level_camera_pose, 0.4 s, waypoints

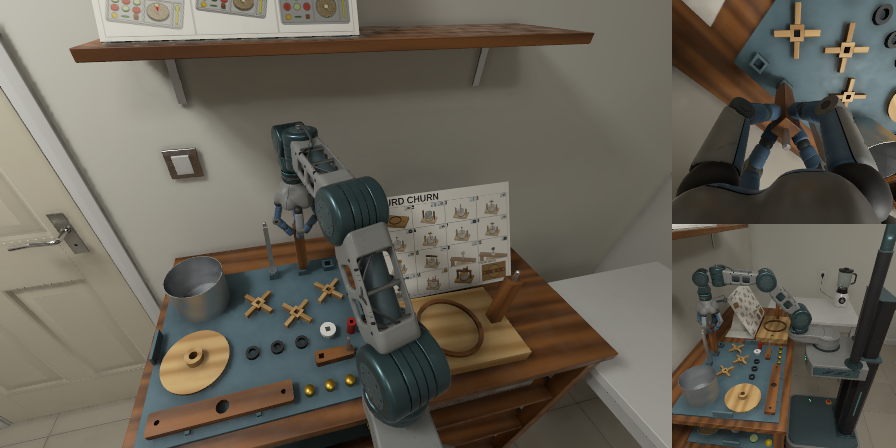R -104 526 650, 0 100 0, -98 0 -22, 22, tips 0 -18 157, 21 0 157, 0 23 157, -20 0 157. Base. Head -13 38. Camera 709, 0 62 79, 100 0 0
R474631412500600500402500478022t500500500i500500500m500500500r500500500 B500500500 E500500

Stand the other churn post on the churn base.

R476622410500600500402500478007t500514493i480500489m500478488r521500488 E501500
